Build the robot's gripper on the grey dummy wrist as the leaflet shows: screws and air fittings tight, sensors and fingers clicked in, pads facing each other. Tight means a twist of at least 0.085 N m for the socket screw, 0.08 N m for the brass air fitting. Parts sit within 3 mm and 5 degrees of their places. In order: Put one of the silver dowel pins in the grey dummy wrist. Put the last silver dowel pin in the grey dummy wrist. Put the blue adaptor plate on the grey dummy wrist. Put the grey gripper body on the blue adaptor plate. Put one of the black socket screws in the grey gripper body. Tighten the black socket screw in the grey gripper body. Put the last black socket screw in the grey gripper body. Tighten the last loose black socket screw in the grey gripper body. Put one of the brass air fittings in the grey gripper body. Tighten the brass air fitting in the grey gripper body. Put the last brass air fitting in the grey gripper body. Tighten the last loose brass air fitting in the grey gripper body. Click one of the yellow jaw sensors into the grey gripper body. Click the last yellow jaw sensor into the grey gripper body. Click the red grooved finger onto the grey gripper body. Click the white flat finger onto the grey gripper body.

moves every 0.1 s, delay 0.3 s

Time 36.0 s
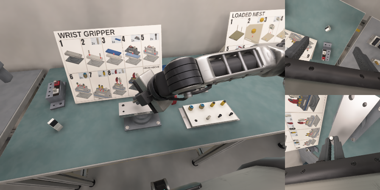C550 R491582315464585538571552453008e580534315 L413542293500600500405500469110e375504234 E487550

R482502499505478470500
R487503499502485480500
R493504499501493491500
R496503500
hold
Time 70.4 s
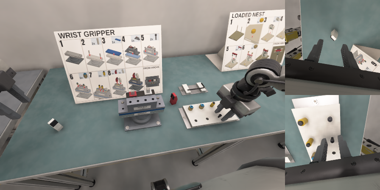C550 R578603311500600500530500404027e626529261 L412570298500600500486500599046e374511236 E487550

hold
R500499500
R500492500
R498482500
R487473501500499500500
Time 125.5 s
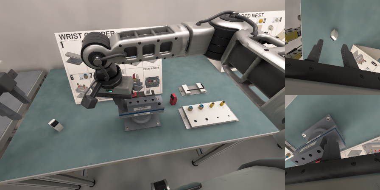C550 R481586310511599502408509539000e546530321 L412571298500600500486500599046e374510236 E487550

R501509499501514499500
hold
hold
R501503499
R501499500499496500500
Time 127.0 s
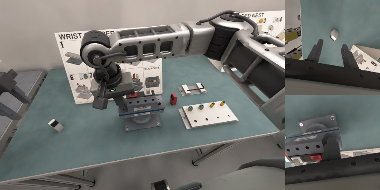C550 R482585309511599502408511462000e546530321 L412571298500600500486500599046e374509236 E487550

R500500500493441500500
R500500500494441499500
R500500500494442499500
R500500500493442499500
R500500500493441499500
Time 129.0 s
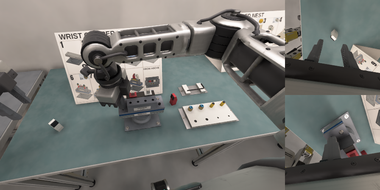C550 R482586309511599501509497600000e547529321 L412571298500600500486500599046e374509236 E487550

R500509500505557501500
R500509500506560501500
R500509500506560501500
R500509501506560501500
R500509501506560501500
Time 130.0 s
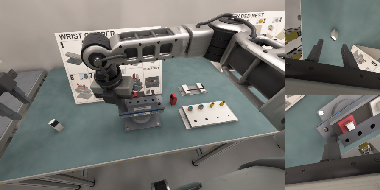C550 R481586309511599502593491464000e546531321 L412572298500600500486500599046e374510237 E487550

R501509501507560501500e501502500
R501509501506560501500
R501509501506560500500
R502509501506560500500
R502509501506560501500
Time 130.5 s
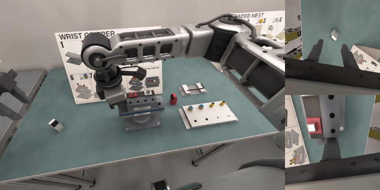C550 R481586309510599502511501401000e547531321 L412571298500600500486500599046e374510237 E487550

R502509501506560501500
R502509500506560500500
R502509500506560500500
R502509500506560500500
R502509500506560500500
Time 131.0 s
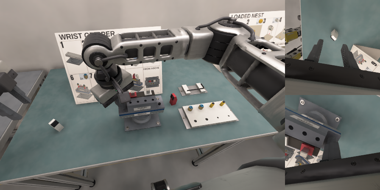C550 R481586310510599502417509444000e547533321 L412572298500600500486500599046e374510237 E487550

R502509500506560500500
R501509500506560500500
R501509499506560500500
R501509499506556500500
R501509499503536500500
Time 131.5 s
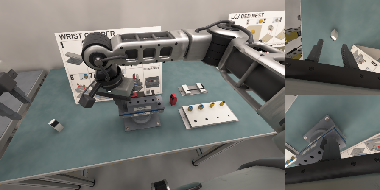C550 R481586310510599502413508548000e547535321 L412572298500600500486500599046e374510237 E487550

R501509499501514500500
hold
hold
R501504500
R501499500499497499500
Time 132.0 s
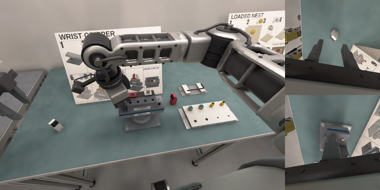C550 R481586310511599503449503586000e546536320 L412572298500600500486500599046e374510236 E487550

R501498500497477499500
R500498500494455499500
R500500500493444499500
R500500500493441500500
R500500500494441500500
R500500500494442499500
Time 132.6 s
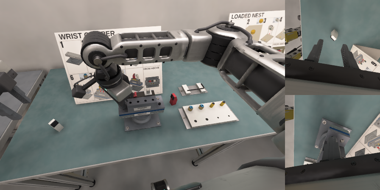C550 R482585309511599501417509556000e546534320 L412571298500600500486500599046e374509236 E487550

R500500499494442499500
R500500500493441499500
R500500500493441499500
R500500500494441499500
R500501500494442499500
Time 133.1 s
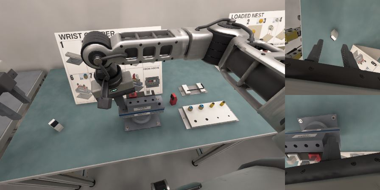C550 R482585309511599502413510452000e547533320 L412571298500600500486500599046e374509236 E487550

R500501500493442499500
R500500500493441499500
R500500500493441499500
R500500500493442499500
R499500500493442499500
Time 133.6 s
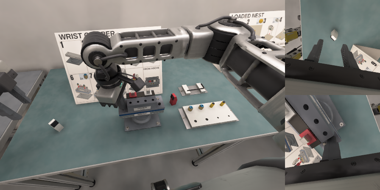C550 R482586309511599501502501400000e547532321 L412572297500600500486500599046e374509236 E487550

R500500500494441500500
R500500500494441500500
R500500500493442499500
R500500500493442498500
R500500500494441499500
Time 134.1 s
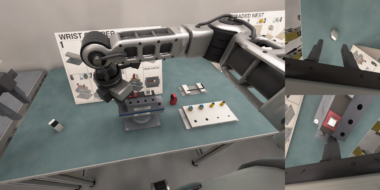C550 R482585309510599502594491466000e547531321 L412572298500600500486500599046e374509236 E487550

R500500500494441499500
R500500500493441499500
R500501500493442499500
R500501500494442499500
R500501500494445499500
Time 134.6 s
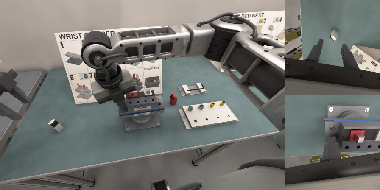C550 R482585309511599502580490560000e547530321 L412572298500600500486500599046e374509236 E487550

R500505500496465499500
R500510500499491500500
R500509500502522500500
R500509500505546500500
R500509500506558501500
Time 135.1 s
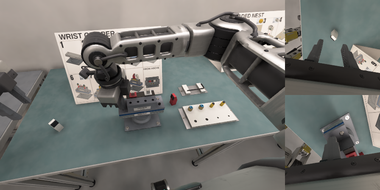C550 R481586310511599502509497600000e547531321 L412571298500600500486500599046e374510237 E487550

R500509500506560501500
R500509500506560501500
R500509501506560501500
R500509501507560501500
R500509501507560501500
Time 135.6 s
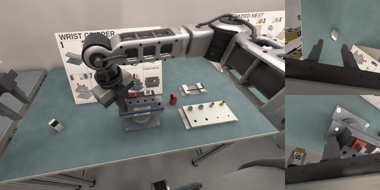C550 R481586309511599502581490558000e546532321 L412572298500600500486500599046e374510237 E487550

R500509501506560501500
R500509501506560501500
R501509502507560501500
R501509502507560501500
R501509502506560501500
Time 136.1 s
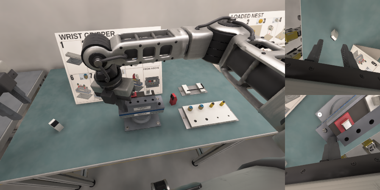C550 R481586309511599501588491454000e546533321 L412572298500600500486500599046e374510237 E487550

R501509502506560501500
R501509502507560500500
R502509502507560500500
R502509501507560500500
R502509501506560500500
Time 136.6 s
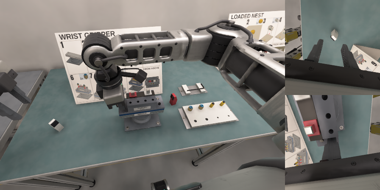C550 R481586309510599502501501400000e546535321 L412572298500600500486500599046e374510237 E487550

R502509501506560500500
R502509501506560501500
R502509501507560500500e501500500
R502509500506560500500e502494501
R502509500506560500500
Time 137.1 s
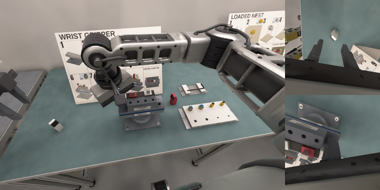C550 R481586310510599502412510454000e547537320 L412572298500600500486500599046e374510237 E487550

R502509500506560500500
R502509500506560500500
R502509500506556500500
R501509500504536500500
R501509500501515500500
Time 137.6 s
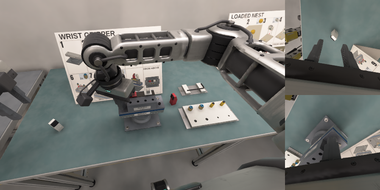C550 R481586310510599502418507557000e547535321 L412571298500600500486500599046e374509236 E487550

hold
hold
R501504500
R501499500499496499500
R501498500497476499500
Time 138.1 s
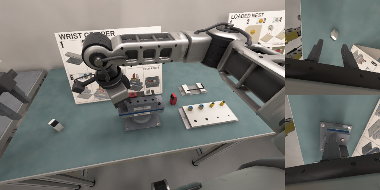C550 R481586310510599502450503586000e547536320 L412571298500600500486500599046e374509237 E487550

R501499500495455499500
R500500500494444499500
R500500500494442499500
R500500500493442499500
R500500500493441499500
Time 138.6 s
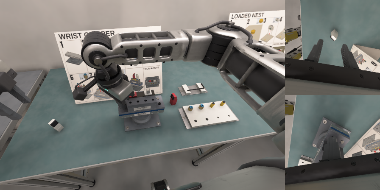C550 R482586309511599502412509546000e547534320 L412571298500600500486500599046e374509236 E487550

R500500500493441499500
R500500500494441499500
R500500500494442500500
R500500500493442500500
R500501500493441499500
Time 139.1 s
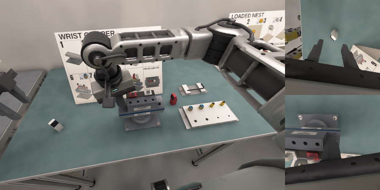C550 R482586309511599502419510442000e547533320 L412571298500600500486500599046e374509236 E487550

R500501500494441499500
R500500500494442499500
R500500500493442499500
R500500500493441499500
R500500500493441499500
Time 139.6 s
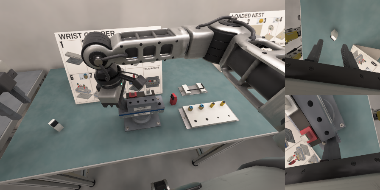C550 R482586309511599502513500401000e547532321 L412571298500600500486500599046e374509236 E487550

R500500500494442499500
R500500500494442499500
R500500500493441499500
R500500500493441499500
R500500500493441499500
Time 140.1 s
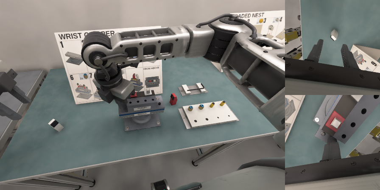C550 R482586309511599502593490466000e547531321 L412571297500600500486500599046e374509236 E487550

R500500500494441499500
R500500500494442499500
R500500500493442499500
R500501500493441499500
R500502500494445499500
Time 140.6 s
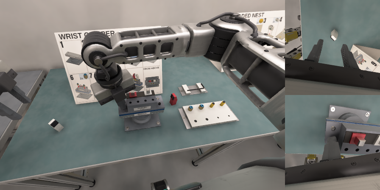C550 R482586309511599502573491568000e547530321 L412571298500600500486500599046e374509236 E487550

R500506500496466499500
R500509500499491500500
R500510500503522500500
R500510500505546500500
R500510500506558501500
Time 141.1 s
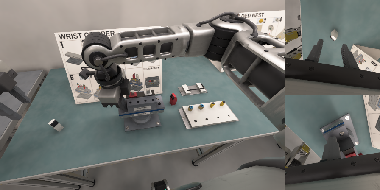C550 R482586310511599502509497600000e547531321 L412571298500600500486500599046e374509237 E487550

R500510500506560501500
R500510501506560501500
R500510501506560501500
R500510502506560501500
R500510502507560501500
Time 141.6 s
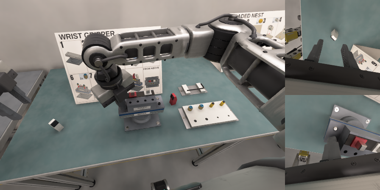C550 R482586309511599502587489549000e547531321 L412571298500600500486500599046e374510237 E487550

R500510502507560501500
R500510503507560501500
R501510503507561501500
R501510503507561501500
R501510503507560500500
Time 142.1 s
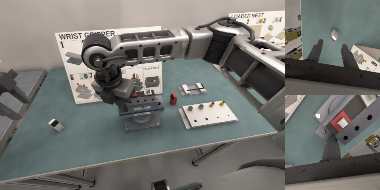C550 R481586309511599502577493436000e547533321 L412571298500600500486500599046e374510237 E487550

R502510503506560500500
R502510503507560500500
R502510502507560500500
R503510502507560500500
R503510502507560501500
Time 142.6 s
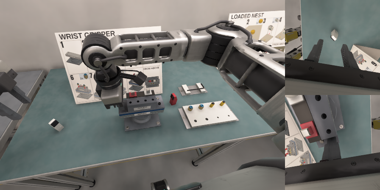C550 R481586309510599501490503401000e546535321 L412571298500600500486500599046e374509237 E487550

R503510502506560500500
R503510501506561500500
R503510501506561500500e501499500
R503510500506560500500e502493501
R503510500506560500500e500499500
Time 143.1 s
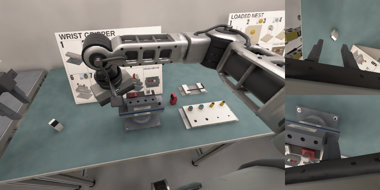C550 R481586310510599502407510464000e547537320 L412571298500600500486500599046e374509237 E487550

R503510500506560500500
R502510500506560500500
R502510499505556500500
R502510500503536499500
R502510500501514499500
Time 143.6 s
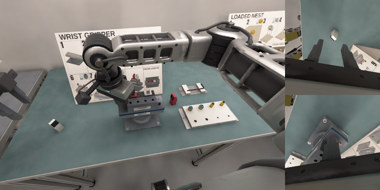C550 R481587310510599502432505573000e547535321 L412572298500600500486500599046e374510237 E487550

hold
hold
R502504501
R502500501499497499500
R501499501497478499500
R501499500495458499500
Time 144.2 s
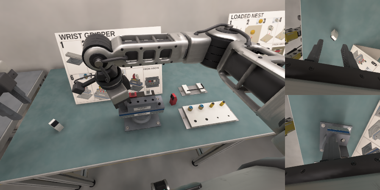C550 R481587309510599502449504586000e547536320 L412572298500600500486500599046e374510236 E487550

R500499500495447499500
R500500500494445499500
R500500500494444499500
R500500500494444499500
R500500500494444499500
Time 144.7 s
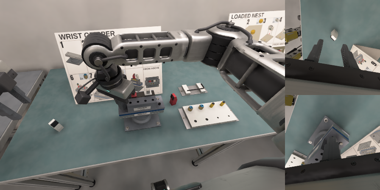C550 R482586309511599502405510530000e547534320 L412571298500600500486500599046e374509236 E487550

R500501500493445499500
R500501500493445499500
R500500500494444500500
R500500500494444500500
R500500500494445499500
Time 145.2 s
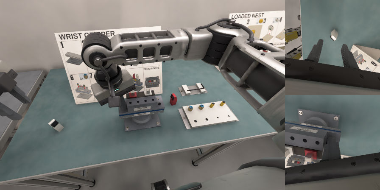C550 R482586309511599501426509433000e547533320 L412572298500600500486500599046e374509236 E487550

R500500500494445499500
R500500500494444499500
R500500500494444499500
R500500500493445499500
R500501500493445499500
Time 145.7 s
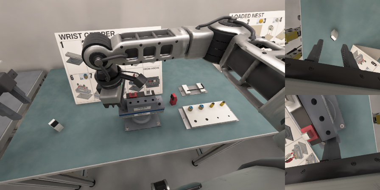C550 R482586309511599502530499405000e547532321 L412572298500600500486500599046e374509236 E487550

R500501500494444499500
R500500500494444499500
R500500500494444499500
R500500500494445499500
R500500500494445499500
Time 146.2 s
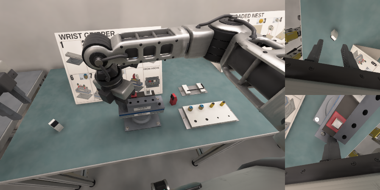C550 R482586309511599502597490478000e547531321 L412572298500600500486500599046e374510236 E487550

R500500500493444499500
R500501500494448499500
R500506500496467500500
R500510500499491500500
R500510500502518500500
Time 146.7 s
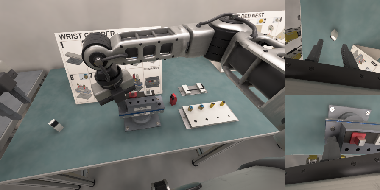C550 R482586309511599502577490563000e547531321 L412572297500600500486500599046e374510236 E487550

R500510500504539500500
R500510500505549500500
R500510501505550500500
R500510501505550501500
R500510502506551501500
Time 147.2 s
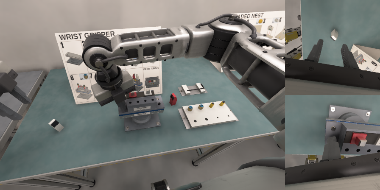C550 R481587310511599502594489533000e546531321 L412572298500600500486500599046e374510237 E487550

R501510503506551501500
R501510503505551501500
R501510504505551500500
R501510504505548500500
R502510504504531500500
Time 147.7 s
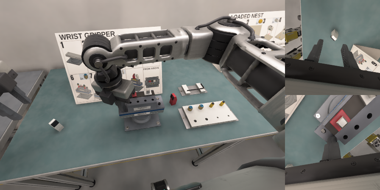C550 R481587309510599501584492446000e547533321 L412572298500600500486500599046e374510237 E487550

R502510504502513500500
R502510504501504499500
hold
R502510504501502500500
R502512504500507505500
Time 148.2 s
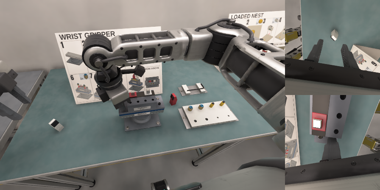C550 R481587309510599501552495415000e547533321 L412572298500600500486500599046e374510237 E487550

R502514504500514510500
R502515504500528508500
R502516504500540502500
R502516503499545499500
R503516502499543499500
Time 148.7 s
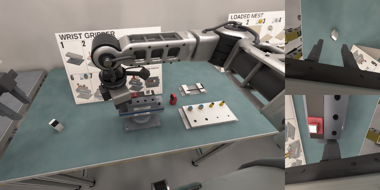C550 R481587309499600500534501406000e552536321 L412571298500600501486500599046e374510237 E487550

R503516501499528499500
R503516500500512499500
hold
hold
R502508500
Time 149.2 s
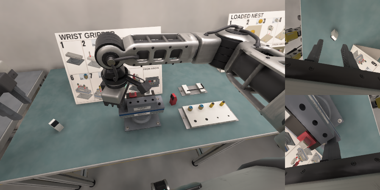C550 R481587310499600501479500402000e553537321 L412572298500600500486500599046e374510237 E487550

R502499500
R502490499
R502479500500500500500
R507466501500493500500
R514458503500485500500
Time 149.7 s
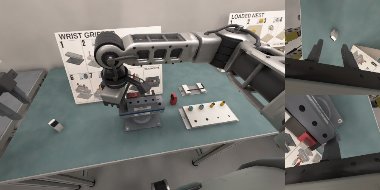C550 R481585309500600500478500402000e553536320 L412571297500600500486500599046e374509236 E487550

R532466506500478499500e530479499
R549481509499472499533e549481494 Le500502501
R558495510499470500500e561491488
R559505510500469500500
R558511510500469500500
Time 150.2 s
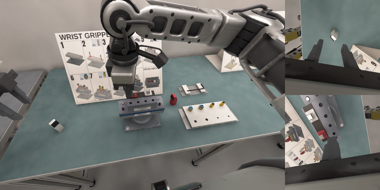C550 R498568312500600500515500401012e565525320 L412572298500600500486500599046e374509236 E487550

R557517510500469499500
R556522510500469499500
R555525510500469499500
R552529509500469500500e541507462
R548533508500469500500e535503463
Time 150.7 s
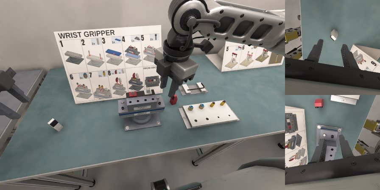C550 R525574317499600500561500421033e596529307 L412570298500600500486500599046e374510236 E487550

R540537507500471499500
R531537506500475499500
R519529504500482500500
R509520501500489500500
R502511500
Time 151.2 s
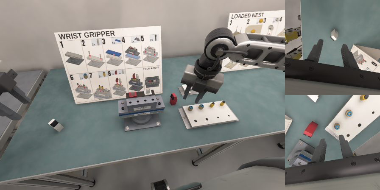C550 R550594321500600500594500466033e613533289 L412571297500600500486500599046e374510236 E487550

R500506500
R500503500
hold
hold
hold
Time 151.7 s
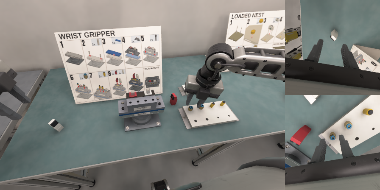C550 R551599322500600500596500472033e614534288 L412571298500600500486500599046e374510236 E487550

R500508500501499500500
R499515499
R499515499
R500510500
R500506500
R500503500500500500467
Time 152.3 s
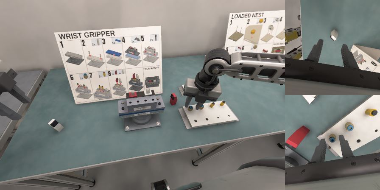C550 R551603321500600500596500473033e614536288 L412571297500600500486500599046e374510236 E487550

hold
hold
hold
R500498500
R500491500500499500500
